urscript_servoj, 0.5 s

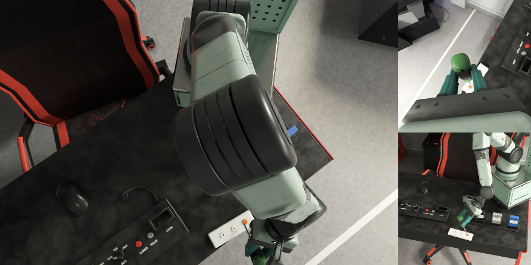R joints -3 43 35 124 -109 48 -51, 463 146 179, 59 -14 -79, -11 -99 9, 33. Camera 323 -24 906, -18 -2 -98, -16 99 0
servoj([-0.0543, 0.7482, 0.6177, 2.1658, -1.8939, 0.8304, -0.8847])
rq_move(166)

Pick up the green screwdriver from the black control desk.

servoj([-0.0645, 0.7693, 0.6120, 2.1677, -1.9165, 0.8424, -0.8579])
rq_move(254)
